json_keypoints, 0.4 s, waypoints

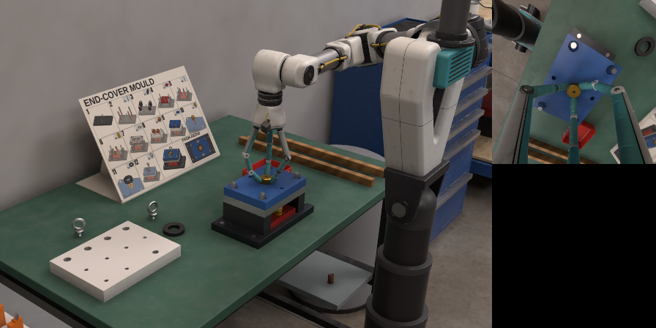R 405 -29 975, 0 0 -100, 100 0 0, 24, tips 0 -18 199, 15 9 199, -17 9 199. Base. Camera -484 1256 1735, 54 -73 -42, -79 -61 3
{"arm": {"points": [404.7, -28.8, 1095.4, 383.0, -28.7, 975.3, 427.2, -28.7, 975.4], "thumb": [0.0, -18.3, 199.3], "index": [15.4, 8.9, 199.2], "middle": [-17.0, 9.4, 198.9]}, "base": [0.0, 0.0, 0.000]}

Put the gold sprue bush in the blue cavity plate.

{"arm": {"points": [404.4, -29.1, 1095.3, 382.2, -29.2, 975.2, 427.3, -29.2, 975.3], "thumb": [0.0, -19.4, 199.3], "index": [16.7, 9.1, 199.2], "middle": [-18.1, 9.6, 199.0]}}
